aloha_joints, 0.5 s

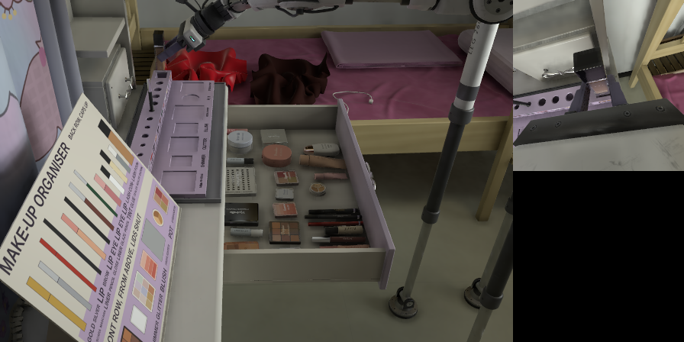R joints 13 91 115 69 139 61 81, 857 -460 238, 79 -13 -59, -16 -99 0, 32. Torso joints 664. Base. Camera 884 899 804, -17 -80 -58, -98 20 2
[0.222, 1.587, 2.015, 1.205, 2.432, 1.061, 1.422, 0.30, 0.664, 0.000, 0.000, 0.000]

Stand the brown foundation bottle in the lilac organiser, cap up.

[0.241, 1.557, 2.030, 1.168, 2.453, 1.044, 1.407, 0.25, 0.664, 0.000, 0.000, 0.000]
